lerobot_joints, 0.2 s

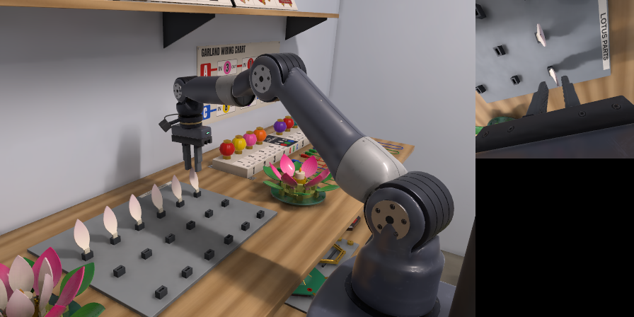R joints 15 66 33 -1 85 -107, 672 -169 102, -6 0 -100, 100 3 -6, 26. Torso joints 470. Base. Camera -26 664 525, 51 -79 -34, -83 -56 4
{"j1.pos": 15.1, "j2.pos": 65.6, "j3.pos": 32.7, "j4.pos": -0.9, "j5.pos": 85.2, "j6.pos": -106.6, "grip.pos": 24, "t1.pos": 470.1, "forward.pos": 0.0, "left.pos": 0.0, "turn_left.pos": 0.0}

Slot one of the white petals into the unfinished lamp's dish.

{"j1.pos": 15.1, "j2.pos": 66.4, "j3.pos": 34.0, "j4.pos": -0.9, "j5.pos": 83.0, "j6.pos": -106.5, "grip.pos": 24, "t1.pos": 470.1, "forward.pos": 0.0, "left.pos": 0.0, "turn_left.pos": 0.0}
